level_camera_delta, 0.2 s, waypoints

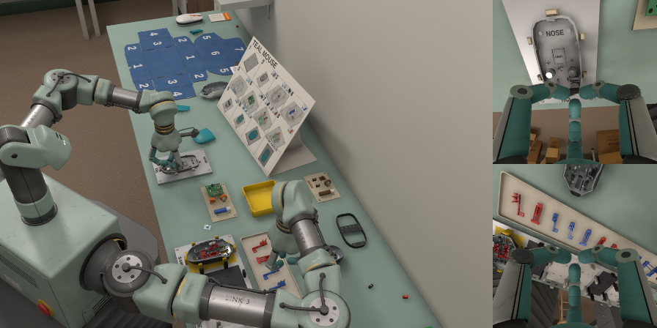R 109 1041 717, 0 100 1, 27 1 -96, 13, tips 0 -14 132, 12 7 132, -13 7 133. L -232 1127 1148, 0 100 0, 70 0 -72, 12, tips 0 15 132, 13 -9 132, -10 -6 130. Base. Camera 1175, 1 70 72, 100 -1 0

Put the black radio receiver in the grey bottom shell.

R500500500500500500501t500500500i500500500m500500500 L500502500500500500488t500497498i498505498m500500500 B500500500
